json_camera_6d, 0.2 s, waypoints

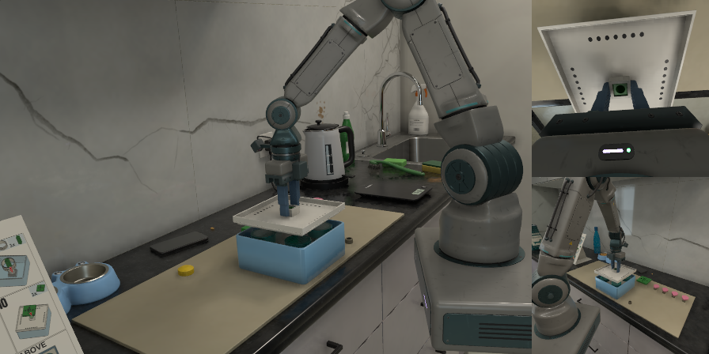R 56 73 1165, 7 97 24, 59 -24 77, 33. Base. Camera 506, -7 -97 -25
{"arm": {"position": [0.056, 0.073, 1.165], "rotation": [-0.807, -0.085, 0.584, 0.586, -0.240, 0.774], "gripper": 0.033}, "base": [0.000, 0.000, 0.000]}

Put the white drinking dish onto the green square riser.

{"arm": {"position": [0.057, 0.091, 1.169], "rotation": [-0.807, -0.086, 0.585, 0.586, -0.239, 0.774], "gripper": 0.021}, "base": [0.000, 0.000, 0.000]}
